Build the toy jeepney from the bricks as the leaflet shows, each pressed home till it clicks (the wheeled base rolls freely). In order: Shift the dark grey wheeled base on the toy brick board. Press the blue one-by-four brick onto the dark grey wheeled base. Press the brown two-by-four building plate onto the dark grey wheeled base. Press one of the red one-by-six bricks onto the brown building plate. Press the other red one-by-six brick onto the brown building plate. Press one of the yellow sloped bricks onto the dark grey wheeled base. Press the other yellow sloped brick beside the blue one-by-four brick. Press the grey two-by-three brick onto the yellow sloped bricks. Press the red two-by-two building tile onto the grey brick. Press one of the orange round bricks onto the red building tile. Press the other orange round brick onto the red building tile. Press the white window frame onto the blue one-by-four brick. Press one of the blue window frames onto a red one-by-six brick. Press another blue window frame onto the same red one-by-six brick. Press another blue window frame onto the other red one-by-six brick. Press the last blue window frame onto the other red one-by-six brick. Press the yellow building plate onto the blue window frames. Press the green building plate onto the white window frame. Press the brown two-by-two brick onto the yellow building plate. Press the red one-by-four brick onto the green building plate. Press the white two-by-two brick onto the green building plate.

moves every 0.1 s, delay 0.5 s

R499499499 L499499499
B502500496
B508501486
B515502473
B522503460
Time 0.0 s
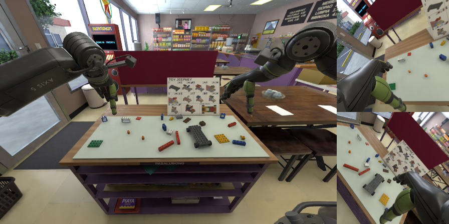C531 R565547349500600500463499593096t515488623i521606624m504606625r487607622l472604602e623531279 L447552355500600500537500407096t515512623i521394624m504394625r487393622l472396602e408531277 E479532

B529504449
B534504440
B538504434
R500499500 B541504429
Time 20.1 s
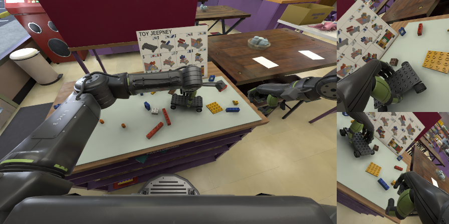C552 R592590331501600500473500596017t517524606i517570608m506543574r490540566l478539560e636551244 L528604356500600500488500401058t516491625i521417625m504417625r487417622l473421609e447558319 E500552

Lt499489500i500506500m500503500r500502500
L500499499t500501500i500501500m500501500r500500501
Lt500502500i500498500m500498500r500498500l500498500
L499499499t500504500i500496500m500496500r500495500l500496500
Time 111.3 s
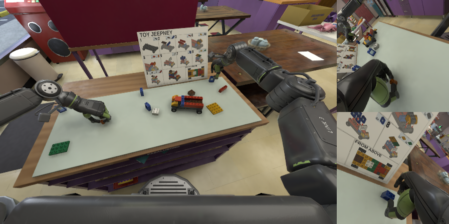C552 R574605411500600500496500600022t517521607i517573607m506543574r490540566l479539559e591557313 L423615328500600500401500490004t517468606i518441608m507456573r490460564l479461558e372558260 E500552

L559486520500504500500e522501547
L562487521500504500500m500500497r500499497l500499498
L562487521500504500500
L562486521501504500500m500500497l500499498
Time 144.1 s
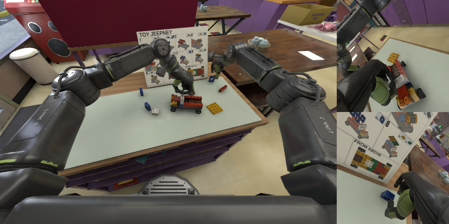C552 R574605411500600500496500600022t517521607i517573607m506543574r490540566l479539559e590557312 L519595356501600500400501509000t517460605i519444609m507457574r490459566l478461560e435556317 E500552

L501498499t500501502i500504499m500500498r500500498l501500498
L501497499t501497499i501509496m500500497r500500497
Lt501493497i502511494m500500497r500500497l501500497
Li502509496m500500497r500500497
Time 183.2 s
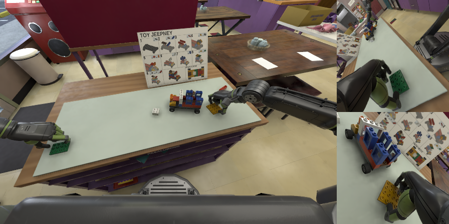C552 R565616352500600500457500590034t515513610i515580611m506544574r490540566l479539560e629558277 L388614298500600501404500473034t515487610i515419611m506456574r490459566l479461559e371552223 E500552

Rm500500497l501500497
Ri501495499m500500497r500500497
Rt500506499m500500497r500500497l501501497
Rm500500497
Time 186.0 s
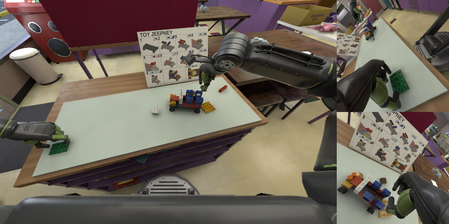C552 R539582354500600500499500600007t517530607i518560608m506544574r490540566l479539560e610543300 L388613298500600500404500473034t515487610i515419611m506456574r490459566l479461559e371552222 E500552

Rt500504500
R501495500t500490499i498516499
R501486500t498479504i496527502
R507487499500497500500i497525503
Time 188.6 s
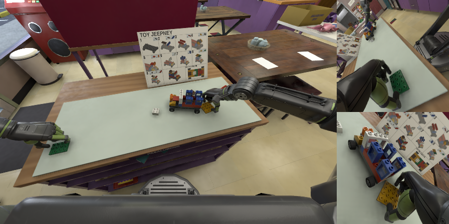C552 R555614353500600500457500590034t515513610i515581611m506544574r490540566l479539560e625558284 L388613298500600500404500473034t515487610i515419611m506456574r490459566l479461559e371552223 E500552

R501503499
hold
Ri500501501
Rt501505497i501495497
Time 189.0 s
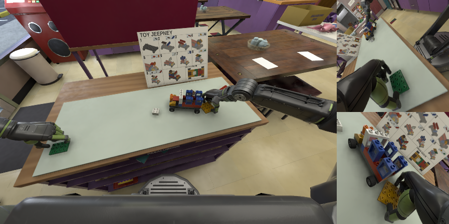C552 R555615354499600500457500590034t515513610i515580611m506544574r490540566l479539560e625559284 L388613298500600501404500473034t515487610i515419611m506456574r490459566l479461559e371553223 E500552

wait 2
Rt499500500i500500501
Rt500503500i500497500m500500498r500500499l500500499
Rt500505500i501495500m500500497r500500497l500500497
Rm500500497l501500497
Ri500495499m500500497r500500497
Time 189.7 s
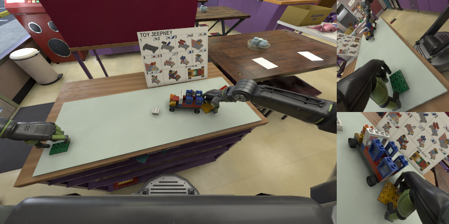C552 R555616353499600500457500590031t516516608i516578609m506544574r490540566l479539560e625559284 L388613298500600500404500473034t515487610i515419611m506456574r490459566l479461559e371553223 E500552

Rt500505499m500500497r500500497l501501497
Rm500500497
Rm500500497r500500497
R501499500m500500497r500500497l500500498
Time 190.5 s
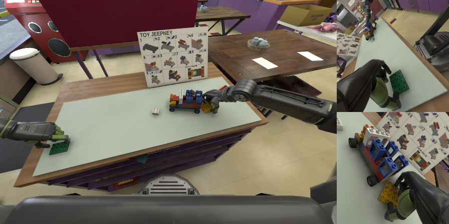C552 R555616353499600500457500590030t516516608i516578609m506544568r490540561l479540555e625559284 L388613298500600501404500473034t515487610i515419611m506456574r490459566l479461559e371552223 E500552

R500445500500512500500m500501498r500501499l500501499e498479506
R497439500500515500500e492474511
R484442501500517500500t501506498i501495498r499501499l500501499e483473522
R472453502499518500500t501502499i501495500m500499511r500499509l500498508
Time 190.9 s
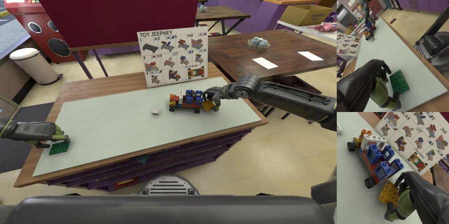C552 R555607353500600500459500591030t516516608i516578609m506544565r490541557l479540552e625556283 L388613298500600500404500473034t515487610i515419611m506456574r490459566l479461559e371552222 E500552

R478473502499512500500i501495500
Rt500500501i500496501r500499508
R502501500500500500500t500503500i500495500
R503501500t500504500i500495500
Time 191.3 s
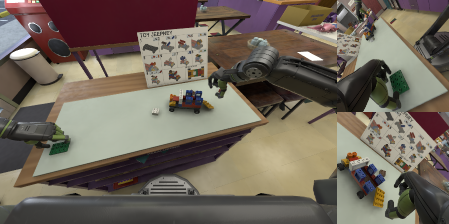C552 R552583353499600500480500598022t516522607i517572607m506545563r490542556l478541551e621546289 L388613298500600500404500473034t515487610i515419611m506456574r490459566l479461559e371552223 E500552

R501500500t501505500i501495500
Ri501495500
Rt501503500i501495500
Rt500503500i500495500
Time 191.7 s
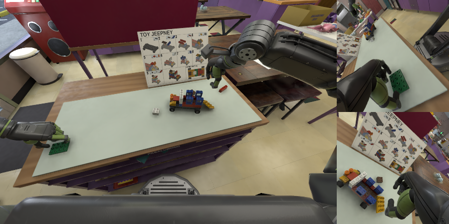C552 R547576354499600499490501599016t517524607i517566608m506544574r490540566l478539559e616542294 L388613298500600500404500473034t515487610i515419611m506456574r490459566l479461559e371552222 E500552

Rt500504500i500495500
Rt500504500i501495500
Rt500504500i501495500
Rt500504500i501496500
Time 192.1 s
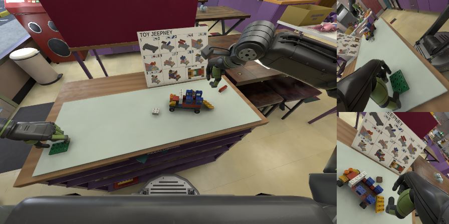C552 R547576354500600499490501599008t518529607i519560608m507544574r490540566l478539559e616542294 L388613298500600500404500473034t515487610i515419611m506456574r490459566l479461559e371552222 E500552

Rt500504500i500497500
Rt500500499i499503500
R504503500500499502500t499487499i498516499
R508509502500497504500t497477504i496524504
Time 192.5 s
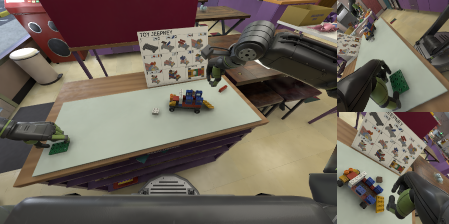C552 R547576354500600499490500599000t518533607i519554608m507544574r490540566l478539559e616542294 L388613298500600500404500473034t515487610i515419611m506456574r490459566l479461559e371552222 E500552

R512516504499494508500t498481512i496532516
R515520505498491511500t498480517i497524517
R517522505497489514500t500486513i500514510
R517524506496488516500t501492506
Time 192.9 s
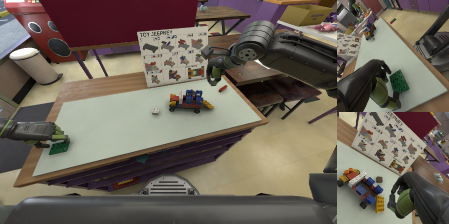C552 R547576354499600500489500599000t518536606i519553608m507544574r490540566l478539559e616542294 L388613298500600500404500473034t515487610i515419611m506456574r490459566l479461559e371553222 E500552

R517525507495487516500t500498501
R516524507494487516500t500499500
R514525506494487516500
R511526504494488516500t500499500
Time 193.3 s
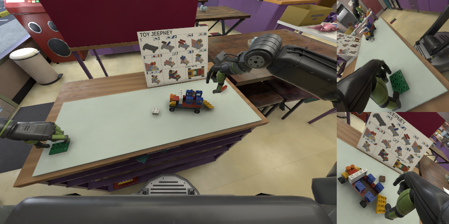C552 R552585356483598495477501597045t515507623i515590625m506544574r490540566l478539559e623550286 L388613298500600501404500473034t515487610i515419611m506456574r490459566l479461559e371552223 E500552

R504525500494489514500
R497522497495491511500
R493517495496493508500
R493512495497495505500
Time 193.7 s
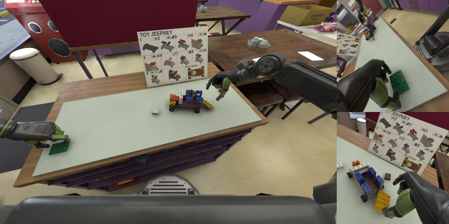C552 R558594358465592484460501592048t515504624i515590625m506544574r490540566l478539559e626556282 L388613298500600501404500473034t515487610i515419611m506456574r490459566l479461559e371553223 E500552

R495507497498497503500
R499502499
hold
hold
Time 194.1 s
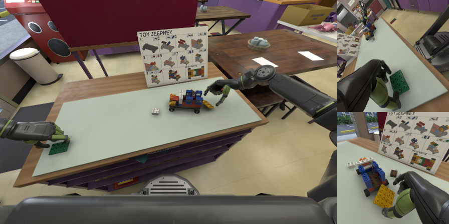C552 R558605358451581469446499584048t515503624i515590625m506544574r490540566l478539559e623565284 L388613298500600500404500473034t515487610i515419611m506456574r490459566l479461559e371552222 E500552

R498504497
R496508496501501500500e502500497
R496508496e502498498
R497505497e501499499
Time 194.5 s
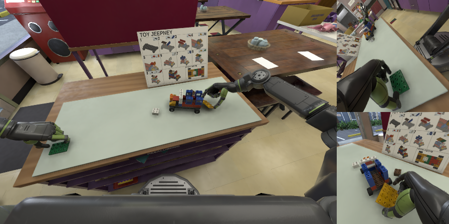C552 R556607357449579466444499583048t515503624i515590625m506544574r490540566l478539559e622567285 L388613298500600500404500473034t515487610i515419611m506456574r490459566l479461559e371552222 E500552

R498504498e500502499
R499503499
R499501499
hold
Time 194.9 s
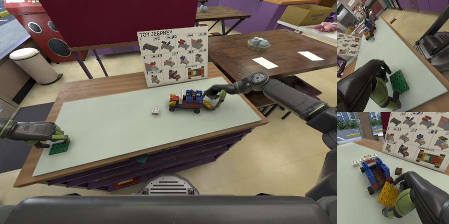C552 R555609356449580467445499583048t515503624i515590625m506544574r490540566l478539559e623567284 L388613298500600500404500473034t515487610i515419611m506456574r490459566l479461559e371552222 E500552

hold
hold
Rt500503496i500495492
Rt500505492
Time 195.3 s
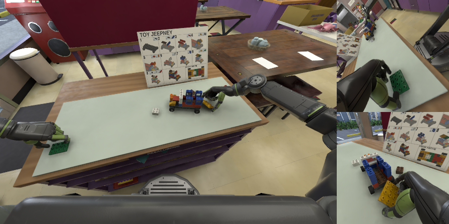C552 R554611355449580467445499583048t515503624i515590625m506544574r490540566l478539559e623567284 L388613298500600500404500473034t515487610i515419611m506456574r490459566l479461559e371553222 E500552

Ri500496492
Rt500503493i500496493
Rt500503499i500498501
Rt500506501i500496502m500500498r500500499l501500499
Rt500508502i500494503m500500497r500500497l501501497
Ri501492500m500500497
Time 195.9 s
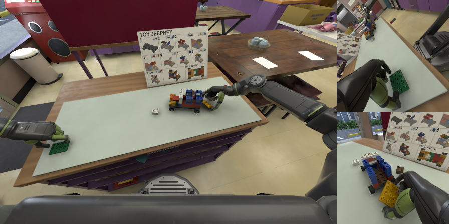C552 R554611355449580467445499583042t516507621i515585619m506544574r490540566l478539559e623567284 L388613298500600500404500473034t515487610i515419611m506456574r490459566l479461559e371552222 E500552

Rt500507499i501492498m500500497r500500497
Rm500500497r500500497l501500498
Rm500500497l500500498
Rm500500497r500500497l500500498
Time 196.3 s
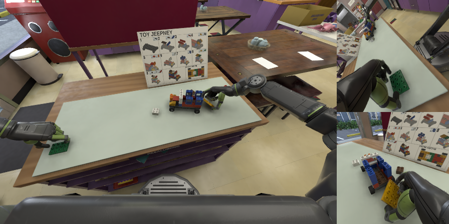C552 R554611355449580467445499583040t515509617i515584617m506544574r490540566l478539559e623567284 L388613298500600500404500473034t515487610i515419611m506456574r490459566l479461559e371552222 E500552

Rt501506499i500495499m500500497r500500497l500500498
R503496500
R506490499500499499500m500500497r500501498l500501498
R509483499503495496500
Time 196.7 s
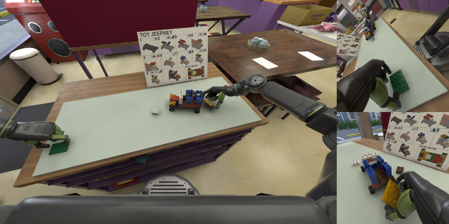C552 R554611355449580467445499583037t515511617i516581617m507544570r490540562l479540556e623567284 L388613298500600500404500473034t515487610i515419611m506456574r490459566l479461559e371552222 E500552

R508478499506490493500m500501498r500501498l500501498
R506476500508487491500m500501498r500501499
R504477500509486490500i501494498l500501499
R502477499509485490500r499501499
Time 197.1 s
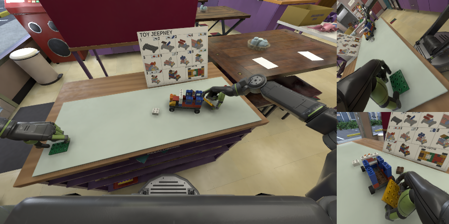C552 R555610355449580467445499583035t515512616i515581616m507544566r490540559l479540553e623566283 L388613298500600500404500473034t515487610i515419611m506456574r490459566l479461559e371552222 E500552

R500478498510485491500t500505499r499501499
R498480499511485492500t500506499r499501499
R496481499512485492500
R492483498512485493500r500501500
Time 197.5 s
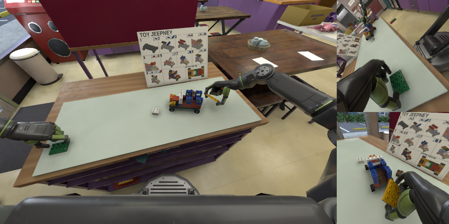C552 R558602355461587468434498575036t516512616i515581616m507545563r490541557l478541551e623563285 L388613298500600500404500473034t515487610i515419611m506456574r490459566l479461559e371553223 E500552

R488486498512485494500t500505499
R484490498512485495500i500495499e496492506
R482495498513485495500
R480499498513486496500t501505499
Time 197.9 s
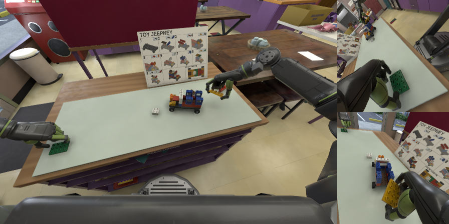C552 R558592355483596478417498556035t516513616i516580615m507545562r490542556l478542551e621558289 L388613298500600500404500473034t515487610i515419611m506456574r490459566l479461559e371552222 E500552

R478500498513486497500
R477502498512487498500i501495498
R475504499510489499500
R476504500507493500500t499502499i500499499
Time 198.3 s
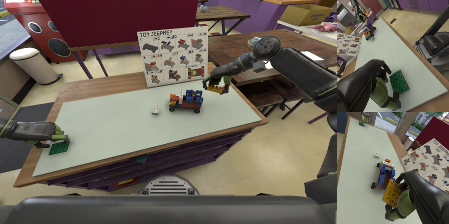C552 R553587354495600494406498535034t515513615i516580615m507545562r490543556l478542551e619554292 L388613298500600500404500473034t515487610i515419611m506456574r490459566l479461559e371553222 E500552

R481504500i500500499
R488504500t500501498
R496502500i500499499
Rt500501498i500499498
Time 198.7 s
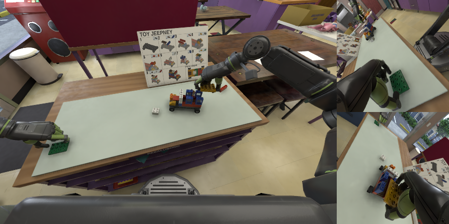C552 R543588354499599513401497515028t516517614i516575613m507545562r490543556l478542551e616556295 L388613298500600500404500473034t515487610i515419611m506456574r490459566l479461559e371553222 E500552

hold
hold
Rt500501499i500499499
R501500500
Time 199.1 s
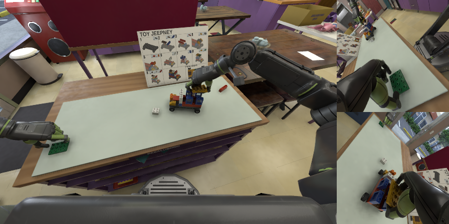C552 R536589355499599517401497510027t515518613i516575612m507545562r490543556l478542551e614557297 L388613298500600500404500473034t515487610i515419611m506456574r490459566l479461559e371553222 E500552

R501501500503500500500i500499499
R500502500507500501500
R500504500510500501500t500500499
R500505500513501502500i500499499
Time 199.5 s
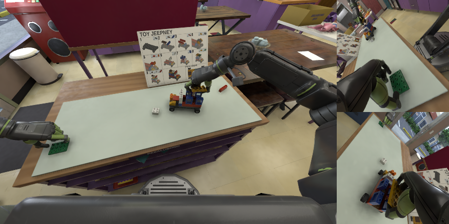C552 R535590355499599517401497511026t515519611i516575611m507545562r490543556l478542551e613557298 L388613298500600500404500473034t515487610i515419611m506456574r490459566l479461559e371552222 E500552

R500505500515501502500
R500506500515501502500t501504496i501495496
R500505500513501502500t501505496
R500504500511500502500t501505496i501494496e507502490
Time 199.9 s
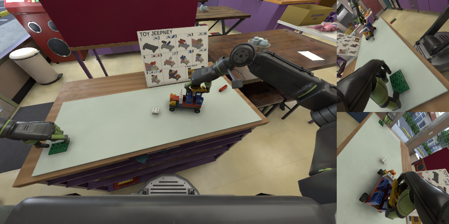C552 R535590355498598522401496510025t516520610i516574610m507545562r490543556l478542551e614557296 L388613298500600500404500473034t515487610i515419611m506456574r490459566l479461559e371552222 E500552

R500503500508500502500i500496498m500500501
R500501500505500501500t500503499
Rt500503500m500500502r500500501l501500501
Ri500496498
